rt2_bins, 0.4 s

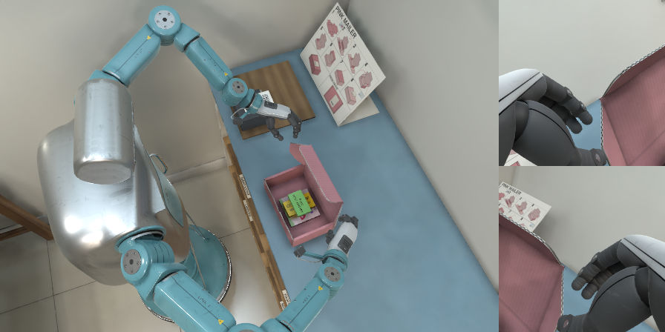R 535 -301 230, 18 49 -85, 89 28 35, 32, tips 15 24 124, 21 70 125, 4 70 125. L 541 31 228, 16 -49 -86, -89 30 -34, 31, tips 15 -24 124, 21 -70 126, 4 -70 125. Base. Camera 207 -544 1354, 14 42 -90, 92 -40 -4

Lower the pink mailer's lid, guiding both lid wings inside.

0 156 134 121 156 180 158 168 128 128 128 128 128 128 128 128 128 156 119 121 100 179 98 169 128 128 128 128 128 128 128 128 128 128 128 128
